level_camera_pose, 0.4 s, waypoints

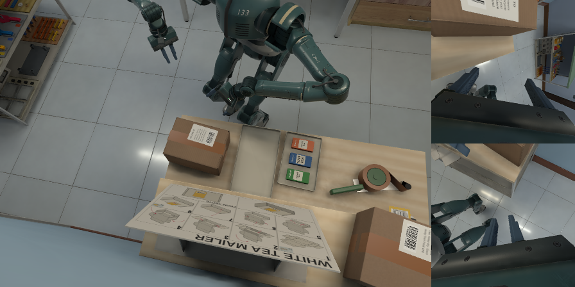R -260 999 788, 17 94 -28, -88 2 -48, 24. L -68 1093 610, -62 78 10, -62 -57 54, 100. Base. Camera 1228, -6 93 36, 100 7 0
R435750447517594472412502452024 L483773402438578510438443554100 B500500500

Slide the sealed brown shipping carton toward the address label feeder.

R418746470511596473405502469024 L476780403454582466417473548100
